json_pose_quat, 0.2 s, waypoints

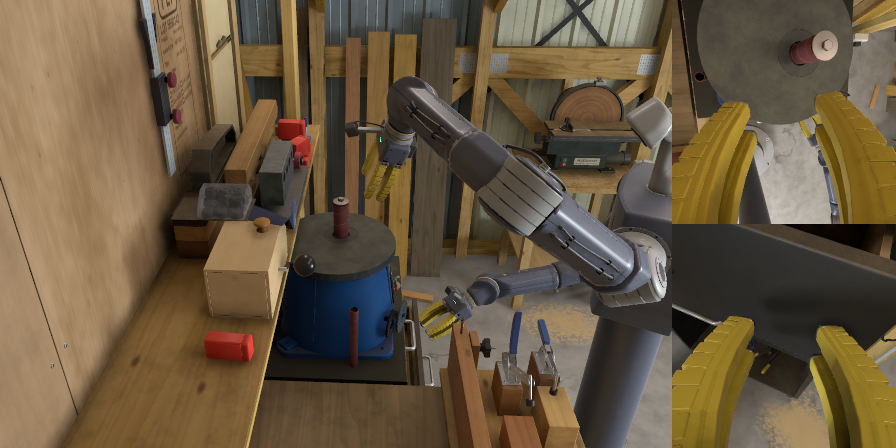R 565 -64 698, 60 65 -47, 73 -68 -1, 50. L 590 304 1379, 40 -10 -91, 50 -81 31, 53. Camera 60 1378 1972, 44 -75 -50, -87 -50 -1
{"right": {"position": [0.565, -0.064, 0.698], "rotation": [0.209, -0.788, -0.341, -0.468], "gripper": 0.050}, "left": {"position": [0.590, 0.304, 1.379], "rotation": [0.110, 0.934, 0.288, 0.182], "gripper": 0.053}}

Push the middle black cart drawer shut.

{"right": {"position": [0.611, -0.043, 0.698], "rotation": [0.208, -0.787, -0.342, -0.469]}, "left": {"rotation": [0.111, 0.934, 0.288, 0.182], "gripper": 0.052}}
